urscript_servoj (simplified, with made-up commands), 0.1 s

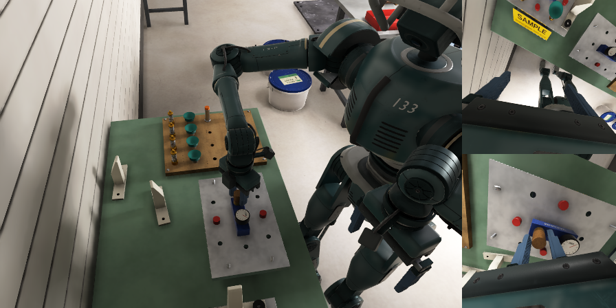R joints 77 34 -91 109 -103 86 -120, 402 -102 128, 0 0 -100, -27 96 0, 33. L joints 106 68 -77 129 -67 107 -115, 315 259 353, 0 0 -100, 0 -100 0, 110. Torso joints 487. Base. Camera 675 425 902, -30 -63 -72, -91 41 2
right: servoj([1.3499, 0.5975, -1.5962, 1.9103, -1.7917, 1.4938, -2.0959])
right: rq_move(178)
left: servoj([1.8520, 1.1879, -1.3492, 2.2477, -1.1724, 1.8691, -2.0066])
left: rq_move(0)
set_torso([0.487])
set_base([0.000, 0.000, 0.0000])

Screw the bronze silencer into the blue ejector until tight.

right: servoj([1.3491, 0.5979, -1.5953, 1.9105, -1.7921, 1.4943, -2.0887])
right: rq_move(217)
set_base([0.000, 0.000, 0.0001])
